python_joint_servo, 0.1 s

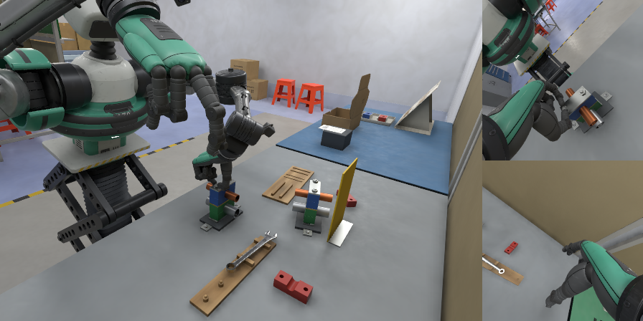R joints 113 43 -66 81 -110 93 -147, 631 -228 361, 0 0 -100, 100 0 0, 96, tips 15 -12 123, 23 106 124, 6 106 125, -10 40 69, -21 38 62. L joints 104 8 -96 61 121 -112 -134, 482 20 109, -1 -1 -100, 98 -20 -1, 3, tips 21 -33 107, 21 -58 109, 7 -45 63, -10 -43 56, -22 -42 51. Torso joints 173. Base. Camera 889 -473 483, -51 76 -42, 81 58 6
right.servo_j([1.976, 0.749, -1.144, 1.413, -1.917, 1.615, -2.559])
right.gripper.move(0.096)
right.move_thumb(0.015, -0.012, 0.123)
right.move_index(0.023, 0.106, 0.124)
right.move_middle(0.006, 0.106, 0.125)
right.move_ring(-0.010, 0.040, 0.069)
right.move_little(-0.021, 0.038, 0.062)
left.servo_j([1.815, 0.135, -1.680, 1.073, 2.107, -1.963, -2.338])
left.gripper.move(0.003)
left.move_thumb(0.021, -0.033, 0.107)
left.move_index(0.021, -0.058, 0.109)
left.move_middle(0.007, -0.045, 0.063)
left.move_ring(-0.010, -0.043, 0.056)
left.move_little(-0.022, -0.042, 0.051)
torso.move(0.173)
base.move(0.000, 0.000, 0.000)

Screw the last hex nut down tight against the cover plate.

right.servo_j([1.976, 0.748, -1.144, 1.412, -1.917, 1.615, -2.559])
right.move_ring(-0.010, 0.040, 0.067)
right.move_little(-0.020, 0.038, 0.061)
left.servo_j([1.816, 0.136, -1.683, 1.075, 2.103, -1.959, -2.336])
left.gripper.move(0.000)
left.move_thumb(0.021, -0.034, 0.106)
left.move_index(0.021, -0.057, 0.108)
left.move_middle(0.007, -0.045, 0.062)
left.move_ring(-0.011, -0.043, 0.056)
